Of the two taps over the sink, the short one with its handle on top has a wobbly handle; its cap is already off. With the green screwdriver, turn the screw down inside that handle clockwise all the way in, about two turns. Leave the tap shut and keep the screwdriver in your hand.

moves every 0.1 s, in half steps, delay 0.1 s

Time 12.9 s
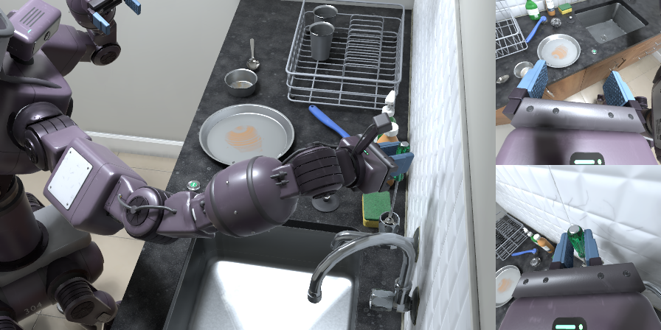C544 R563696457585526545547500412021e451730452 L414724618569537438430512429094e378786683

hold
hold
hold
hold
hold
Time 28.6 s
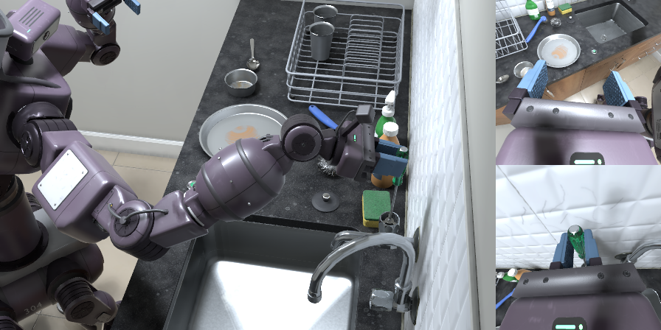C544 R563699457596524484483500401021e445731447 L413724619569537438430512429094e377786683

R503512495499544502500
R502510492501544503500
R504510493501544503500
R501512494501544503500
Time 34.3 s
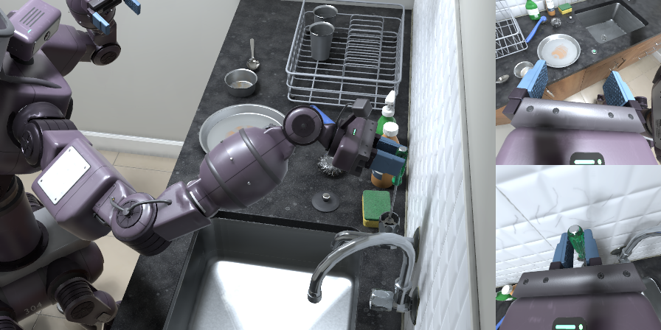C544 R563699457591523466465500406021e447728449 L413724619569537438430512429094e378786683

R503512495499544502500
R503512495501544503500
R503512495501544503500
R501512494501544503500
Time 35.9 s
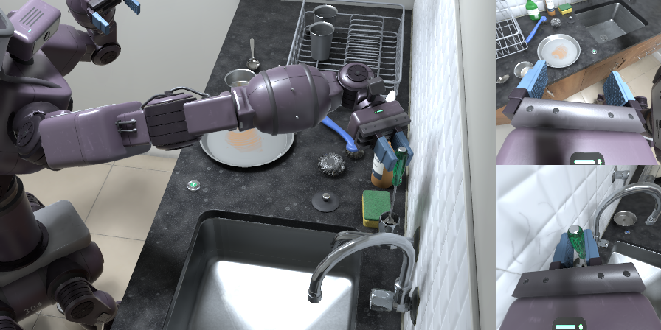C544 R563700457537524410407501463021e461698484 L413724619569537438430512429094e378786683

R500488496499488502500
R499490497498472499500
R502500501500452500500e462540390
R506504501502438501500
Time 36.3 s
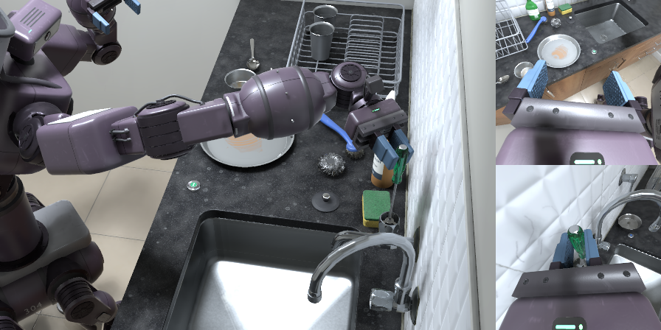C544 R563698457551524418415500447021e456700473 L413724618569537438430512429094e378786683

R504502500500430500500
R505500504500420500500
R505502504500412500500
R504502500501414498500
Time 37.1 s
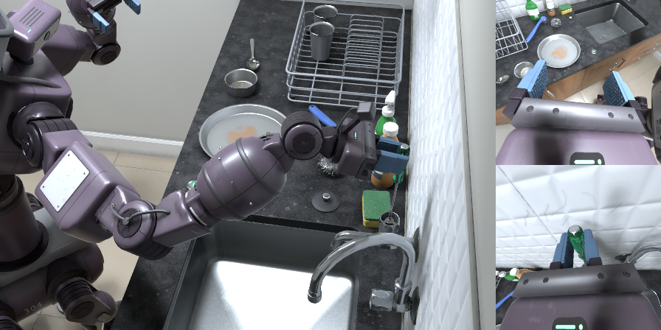C544 R563697457597524503503500400021e446734448 L414724618569537438430512429094e378786683

R500502504500432500500
R497502505501440498500
R497500505501452498500
R498498504499472497500
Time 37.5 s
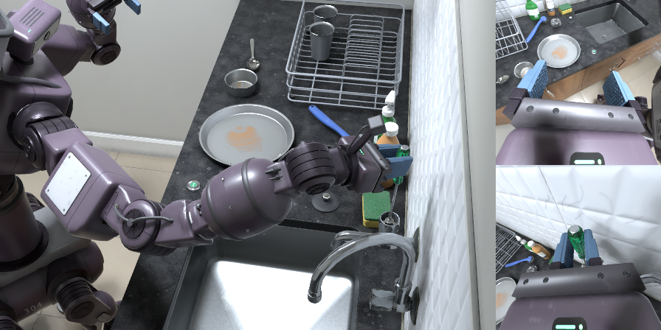C544 R563697457588524541542501409021e449733451 L414724618569537438430512429094e378786683

R499498502498488499500
hold
hold
hold
R501502503
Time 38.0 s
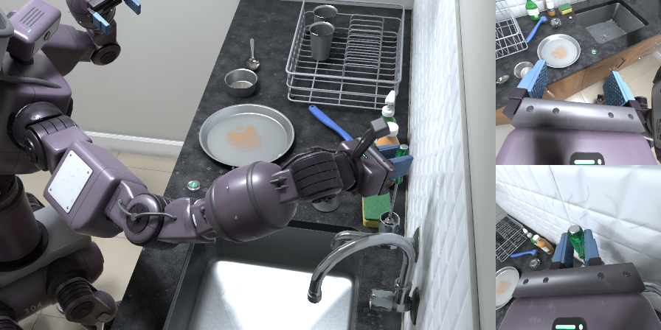C544 R563697457586524545546500411021e450732452 L414724618569537438430512429094e378786683

R501504503
R501510503
R500512500500502500500
R501512498500508500500
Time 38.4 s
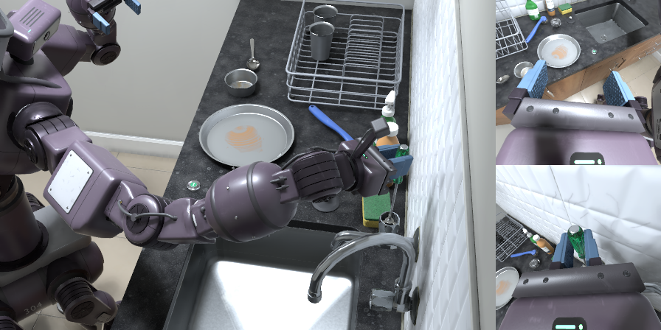C544 R563698457586524545546500411021e450733451 L414724618569537438430512429094e378786683

R501510498500512500500
R501512498500518500500
R504512497501530503500
R504512495501540503500
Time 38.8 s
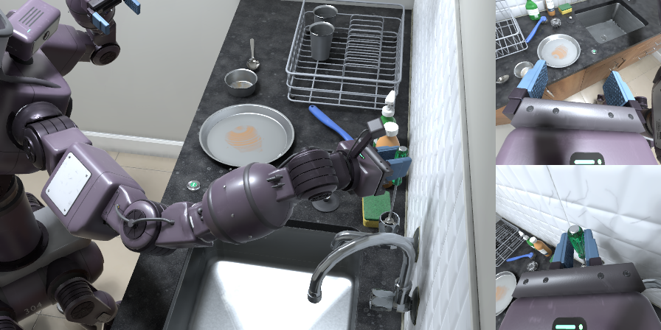C544 R563698457591523534535499406021e448735449 L413724618569537438430512429094e377786683

R504512495501542503500
R503512495501542503500
R503512495501544503500
R503512495501544503500
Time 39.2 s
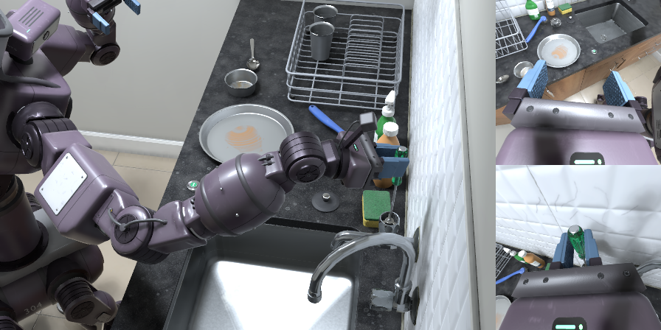C544 R563698458597522511511500401021e444735446 L413724619569537438430512429094e377786683

R503512495501544503500
R504510493501544503500
R503512495501544503500
R504510495501544503500
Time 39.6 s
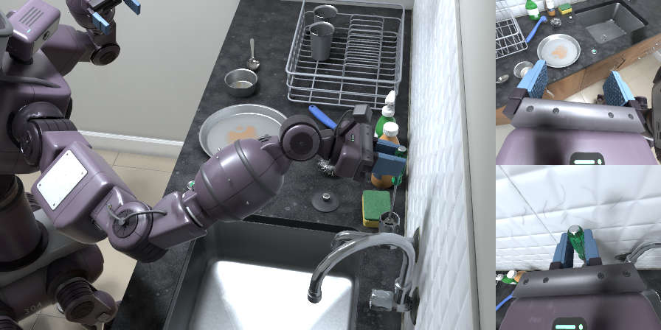C544 R563699458595522479479500402021e445731447 L413724619569537438430512429094e377786683

R503510495501544503500
R503512495501544503500
R503512495501544503500
R503512495501544503500
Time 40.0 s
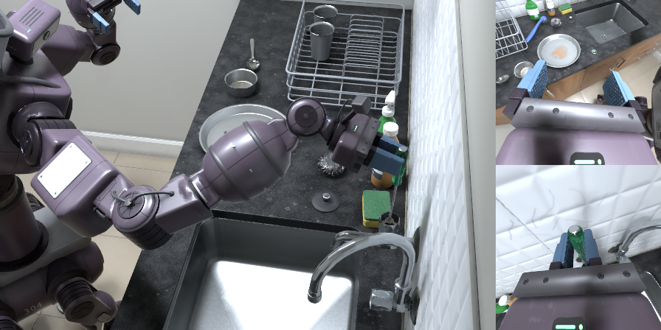C544 R563699458587522456455500411021e448723452 L413724619569537438430512429094e377786683

R503512495501544503500
R500512496502544501500
R501512494502544501500
R501512494502544501500
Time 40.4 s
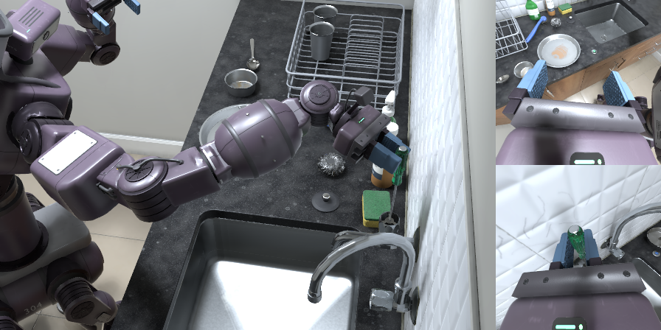C544 R563699458569522431429500430021e452710461 L413724619569537438430512429094e377786683

R501510494501544503500
R499510493501544503500
R499510493501544503500
R498510495502540501500
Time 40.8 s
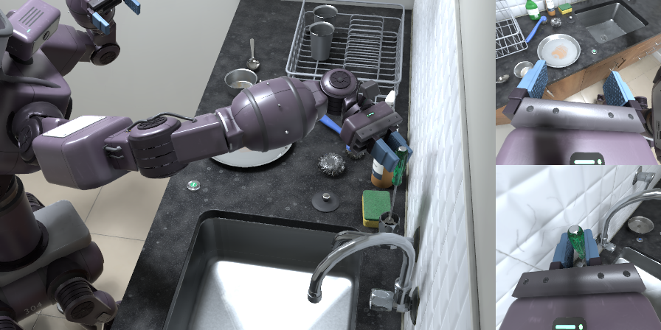C544 R563700458549523416413501450021e458699477 L413724619569537438430512429094e377786683

R500510496501526503500
hold
hold
hold
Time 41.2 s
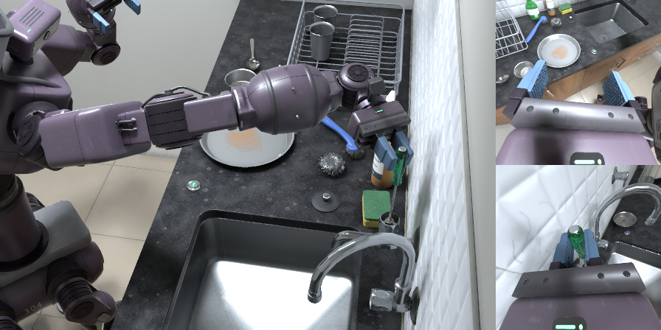C544 R563700458536523410407501463021e461698485 L413724619569537438430512429094e377786683

R501500498
R500490496501498503500
R500488496501486503500
R499492497500472500500
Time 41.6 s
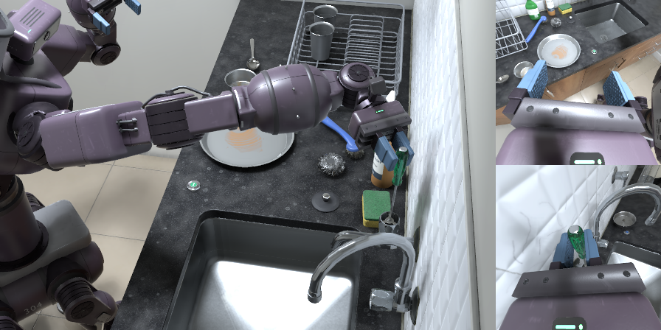C544 R563699457537524410408500462021e460697482 L414724618569537438430512429094e378786683

R500500500500454500500e462542390
R506504501500440500500
R507502499500430500500
R505500503501420498500
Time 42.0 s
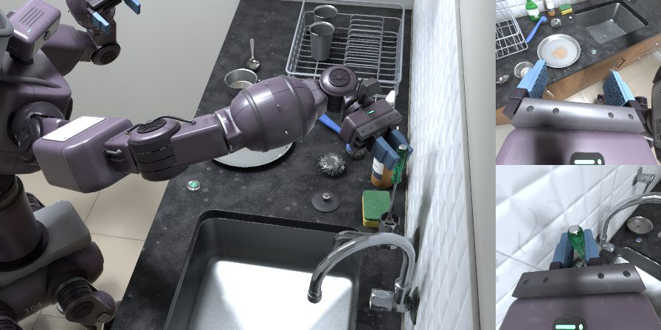C544 R563698457564524427425499434021e452709461 L414724618569537438430512429094e378786683

R502500505503410499500
R502502501500414500500
R502500501500422500500
R501498503501428498500
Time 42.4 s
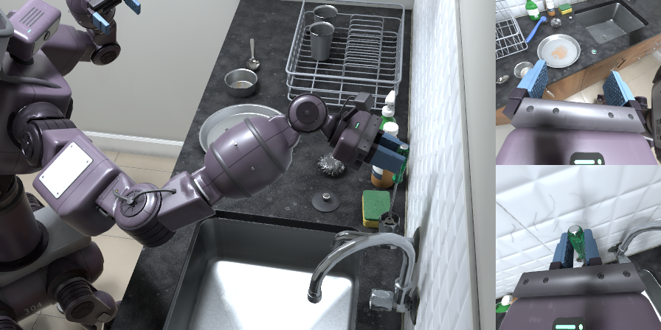C544 R563697457593524474473500404021e447731449 L414724618569537438430512429094e378786683

R501500503501430498500
R502504501501432498500
R501502503500434500500
R499500506500440500500
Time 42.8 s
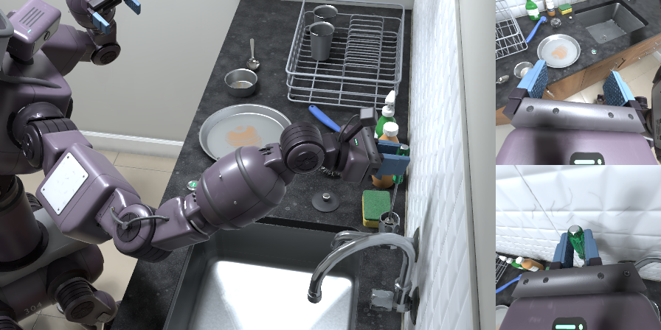C544 R563697457595524519519501402021e447735448 L414724618569537438430512429094e378786683

R497500505498450499500
R498500504499468497500
hold
hold
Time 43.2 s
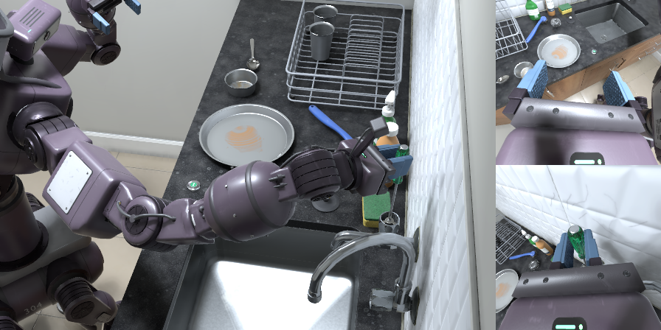C544 R563697457586523545547500411021e450732452 L414724618569537438430512429094e378786683

hold
hold
R501504503
R501508503
R501512503500502500500
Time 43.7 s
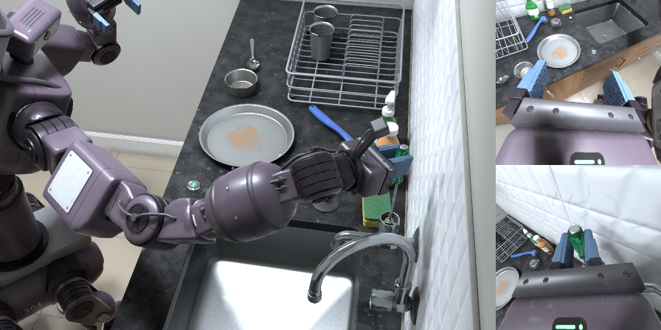C544 R563697457586523545546500411021e450732451 L414724618569537438430512429094e378786683

R500512500500506500500
R501512498500512500500
R501512498501518503500
R504512497501528503500
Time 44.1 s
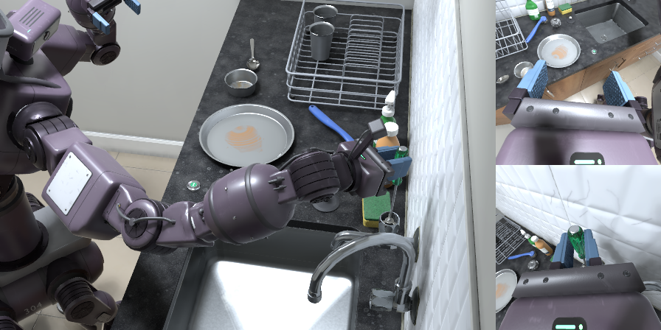C544 R563698458589522539540499408021e448735450 L413724618569537438430512429094e377786683

R504512495501538503500
R504512495501542503500
R504512495501544503500
R504512495501544503500
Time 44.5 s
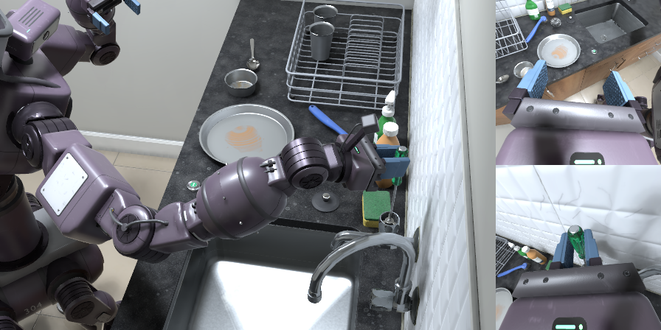C544 R563698458596522518519499402021e445735446 L413724619569537438430512429094e377786683

R503512495501544503500
R504512493501544503500
R504512493501544503500
R504512493501544503500
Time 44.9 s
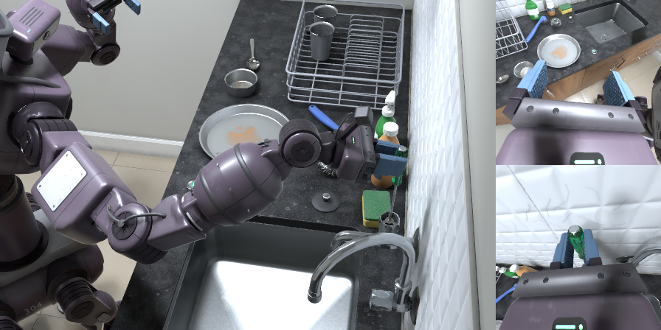C544 R563699458597522490490500401021e445732447 L413724619569537438430512429094e377786683

R503510495501544503500
R503512495501544503500
R503512495501544503500
R503510495501544503500
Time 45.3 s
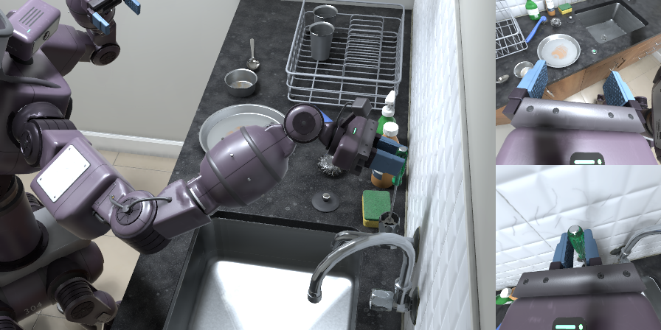C544 R563699458590522463462500407021e447725450 L413724619569537438430512429094e377786683

R503510495501544503500
R503512495501544503500
R501512494502544501500
R501512494502544501500
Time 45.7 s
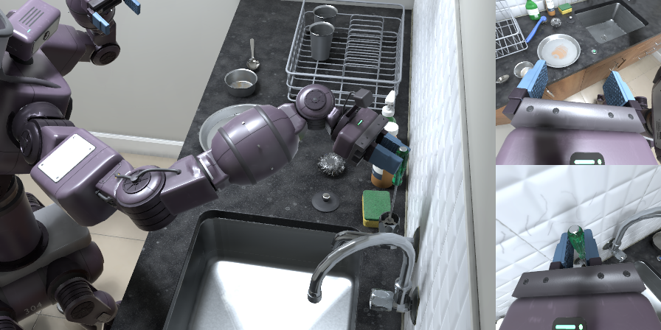C544 R563699458576522439437500422021e451713458 L413724619569537438430512429094e377786683

R501512494502544501500
R500510496501544503500
R501512494501544503500
R501510494501544503500
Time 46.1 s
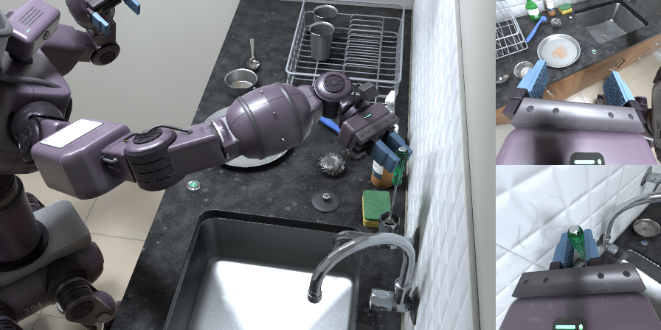C544 R563699457552523418416500446021e456701472 L413724619569537438430512429094e377786683

R498510495502540501500
R500510496501526503500
hold
hold
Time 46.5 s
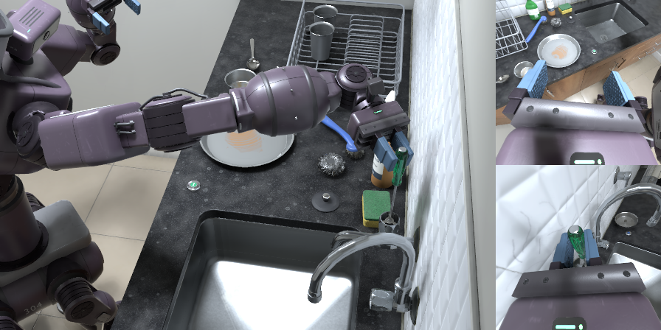C544 R563700458537523410407500462021e461698485 L413724619569537438430512429094e377786683

hold
R502508496
R502500496
R500490496502500501500
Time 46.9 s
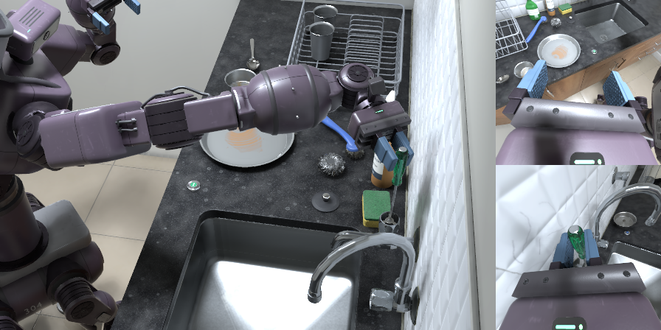C544 R563700457536524410407500462021e461698485 L414724618569537438430512429094e377786683

R499488497500488500500
R500490500498472499500
R502500501500452500500e460538389
R504504500500438500500
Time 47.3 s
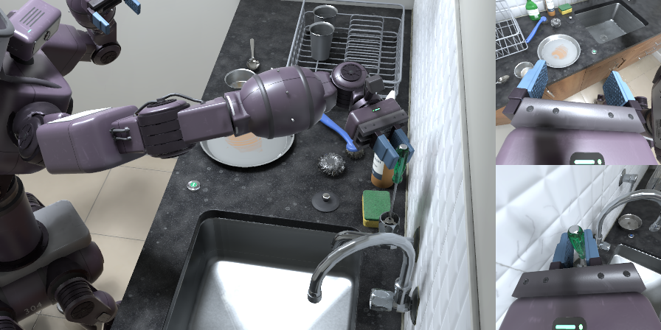C544 R563698457551523417415500447021e456700473 L413724618569537438430512429094e378786683

R504504500500430500500
R505500503500420500500
R503500504500412500500e466626419
R502502501501414498500
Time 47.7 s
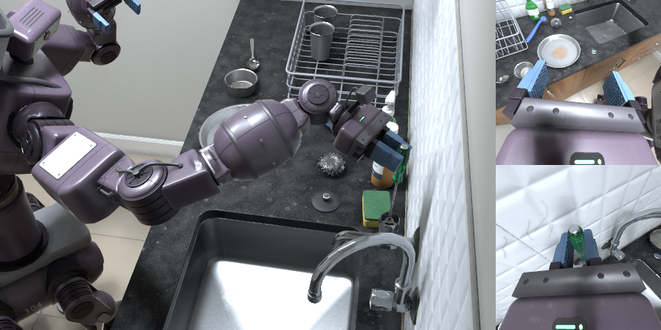C544 R563697458586524455453500412021e449722452 L414724618569537438430512429094e378786683

R500500500501422498500
R501498503501426498500e490554484
R501500503500430500500
R502502501500432500500
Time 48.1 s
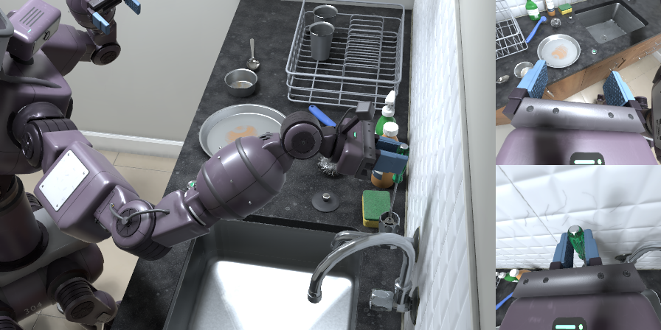C544 R563697457597523503503500400021e446734447 L414724618569537438430512429094e377786683

R500502504500434500500
R497500505501440498500
R497500505501452498500
R498500504499468497500
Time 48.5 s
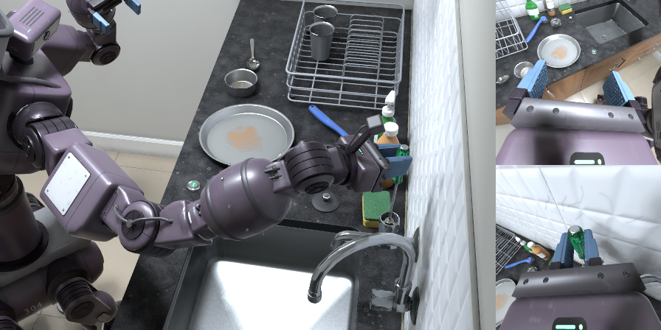C544 R563697457588523543544501410021e449733450 L414724618569537438430512429094e377786683

hold
hold
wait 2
R502506501
R502510501
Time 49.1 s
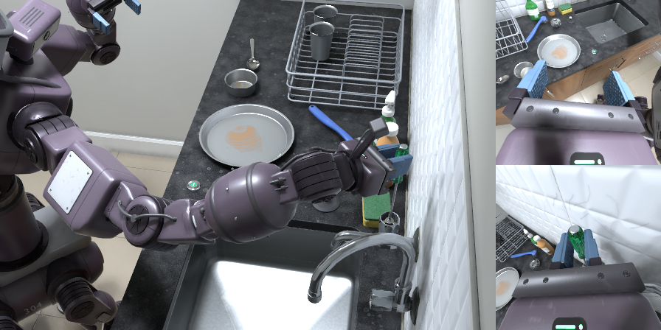C544 R563697457586522545547500411021e450732451 L414724618569537438430512429094e377786683

R500512500500504500500
R500510500500506500500
R501510498500512500500
R503510499501518503500
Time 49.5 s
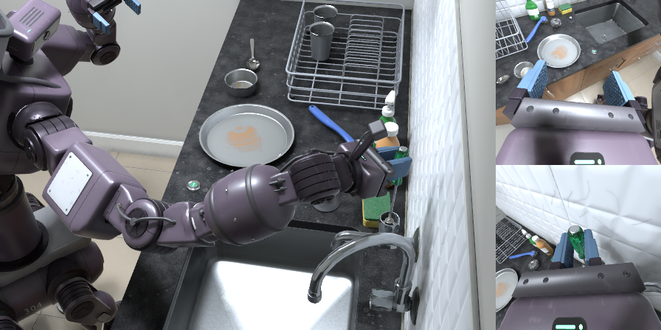C544 R563698457588522543544499410021e449735450 L413724618569537438430512429094e377786683

R504510497501528503500
R504512495501538503500
R503512495501542503500
R503512495499544502500
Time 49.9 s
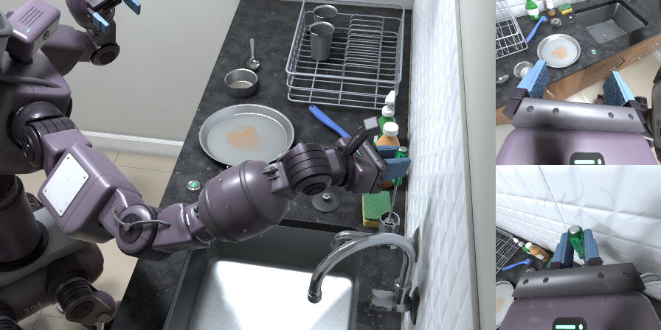C544 R563698458595522521522500402021e445736447 L413724619569537438430512429094e377786683

R504512495501544503500
R504510495500544504500
R504510495500544504500
R503510495501544503500
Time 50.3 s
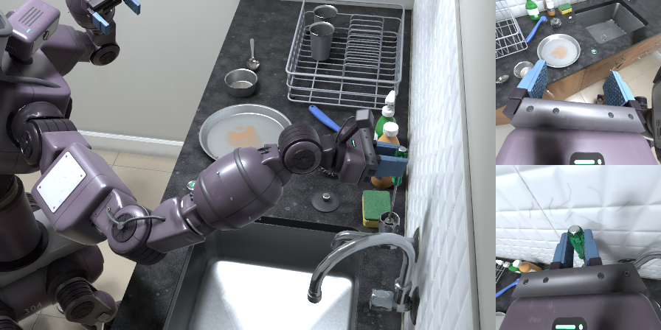C544 R563699458597522493493500400021e444733446 L414724619569537438430512429094e377786683

R503510495499544502500
R503510495501544503500
R503510495499544502500
R503510495499544502500
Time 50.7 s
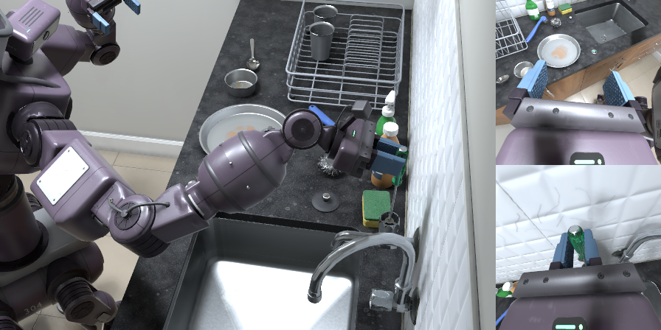C544 R563699458591522466465500406021e446727449 L413724619569537438430512429094e377786683

R503510495501544503500
R503512495502544501500
R502512496500544500500
R502510496500544500500
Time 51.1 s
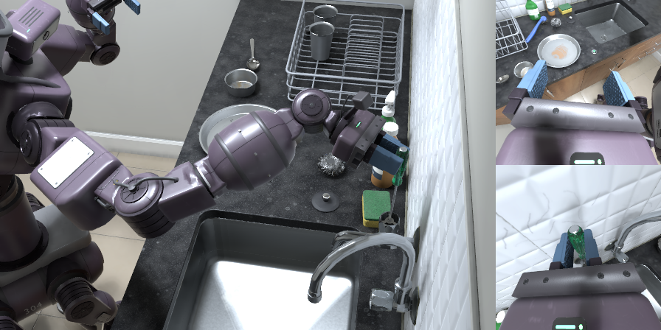C544 R563699458578522441440500420021e450717455 L413724619569537438430512429094e377786683

R503510495501542503500
R503512495502542501500
R501512494502544501500
R500510496502544501500
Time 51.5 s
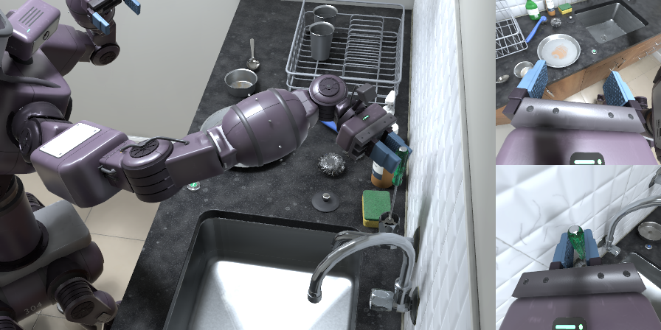C544 R563699458561522424422500437021e454703468 L413724619569537438430512429094e377786683

R500510496501544503500
R500510496501540503500
R502510496502526501500
R502510496
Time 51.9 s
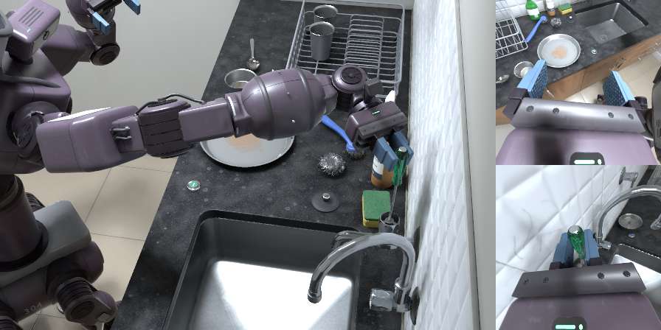C544 R563700458538522410408500461021e461698484 L413724619569537438430512429094e377786683

R500510496502502501500
hold
hold
R504504497
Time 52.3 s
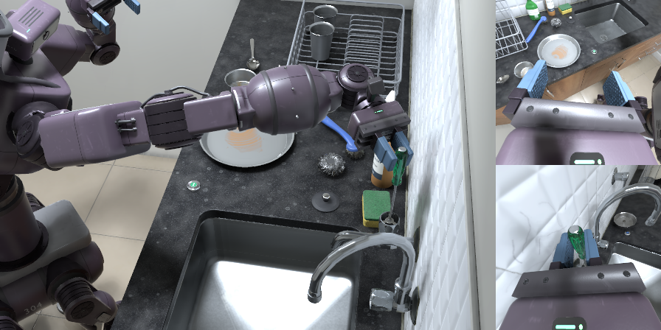C544 R563700458537522410407501463021e461698484 L413724619569537438430512429094e377786683

R502492496
R502488496501492503500
R500488500498480499500
R500496500500460500500e465528403
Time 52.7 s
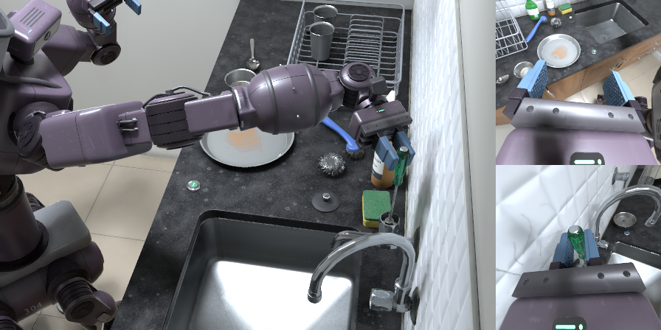C544 R563698457539523411409499460021e459697481 L414724618569537438430512429094e378786683

R504502500500444500500
R505504498500434500500
R505502503500424500500
R502500505502414501500
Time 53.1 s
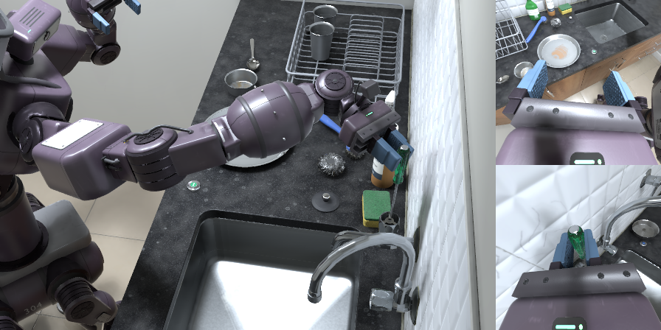C544 R563697457570523432430500428021e451713458 L414724618569537438430512429094e377786683

R502502501500410500500
R503502499501418498500
R502500501501426498500
R500498504501430498500
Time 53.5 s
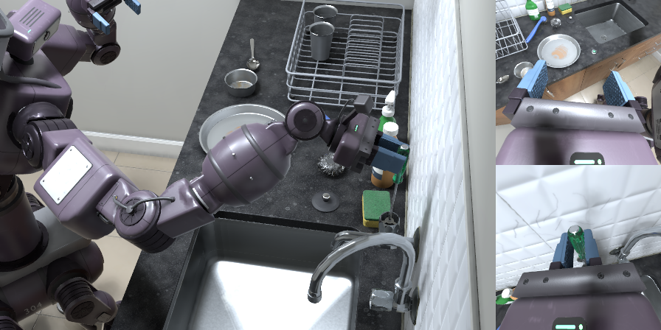C544 R563697457595523481480500402021e446733448 L414724618569537438430512429094e377786683

R499502502500432500500
R500502500500434500500
R498502504501438498500
R497500505501448498500
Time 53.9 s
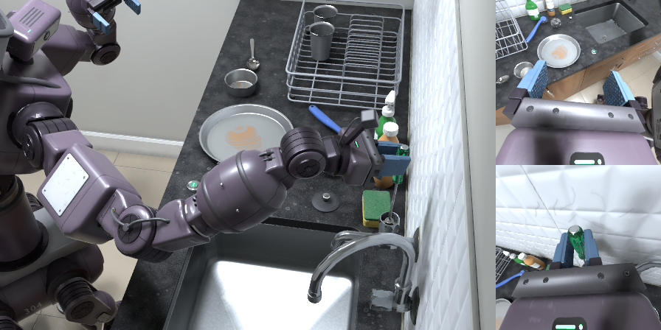C544 R563697457594523524525500403021e448735449 L414724618569537438430512429094e377786683

R497502505499460497500
R500500504498478499500
hold
R500500500500498500500
